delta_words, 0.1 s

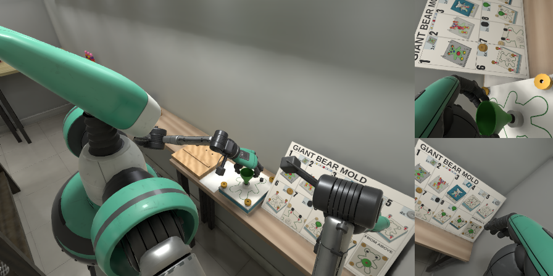R 249 441 258, 0 100 0, 83 0 55, 96, tips 15 -12 123, 21 106 124, 4 106 125, -13 107 122, -28 104 102. L 140 678 662, 8 94 33, -98 1 21, 49, tips 15 -14 125, 23 -79 126, 6 -78 125, -10 -43 57, -22 -41 52. Base. Camera 810, -2 60 80, 100 3 0

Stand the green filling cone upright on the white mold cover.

R right 0 L down 2 tipaway 2 ccw 1 close 15t500493499i500504499m500503499r500500500l501500501 B500500500
